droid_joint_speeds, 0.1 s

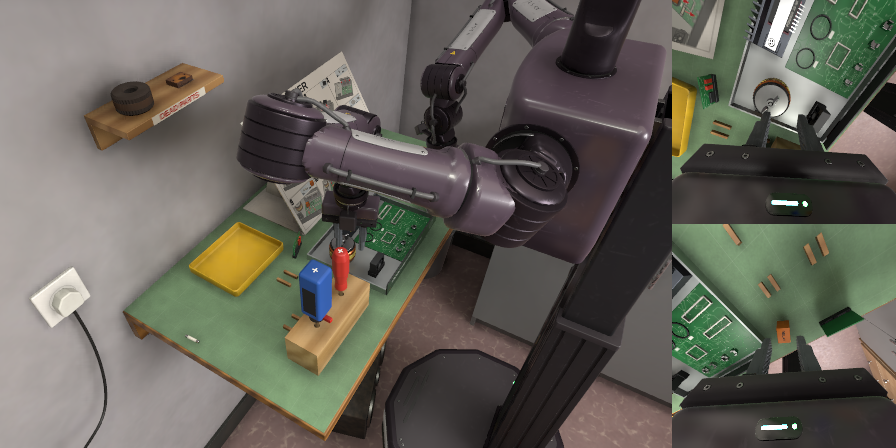R joints 100 51 -122 136 -65 -4 21, 272 -163 51, -13 8 -99, -50 -86 0, 36. L joints 110 29 -123 121 -61 3 -72, 371 106 73, -1 0 -100, -94 -34 1, 38. Torso joints 773. Base. Camera 33 731 804, 37 -62 -69, -86 -51 -1

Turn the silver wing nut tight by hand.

[0.00, 0.01, 0.00, 0.00, 0.00, 0.00, -0.01, 0.68, -0.09, -0.19, 0.11, -0.24, -0.11, 0.02, 0.58, 0.65, 0.000, 0.000, 0.000, 0.00]
